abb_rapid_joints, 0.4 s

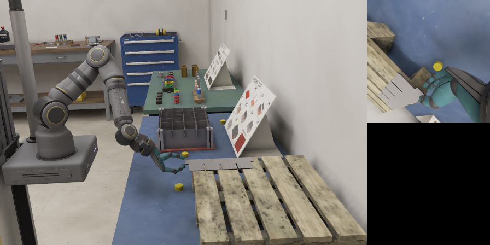R joints -36 47 -56 132 -36 -51 -129, 522 -112 882, 100 -2 0, 0 0 -100, 18, tips 12 24 104, 20 55 106, 5 55 105. Torso joints 532. Base. Camera 492 -1344 1444, 3 95 -32, 100 -5 -3
MoveAbsJ [-35.5,46.9,-55.7,131.9,-35.7,-51.3,-128.5], vmax, fine, tool0;
g_MoveTo 18.3;
Set_thumb [12.3,23.9,104.2];
Set_index [20.0,54.5,105.8];
Set_middle [5.3,55.2,104.9];
Set_torso [531.8];
Set_base [0.0,0.0,0.0];

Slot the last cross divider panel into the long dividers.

MoveAbsJ [-34.3,48.2,-54.5,128.3,-36.2,-49.6,-126.7], vmax, fine, tool0;
g_MoveTo 18.5;
Set_index [20.1,54.7,105.6];
Set_base [0.1,0.1,0.0];
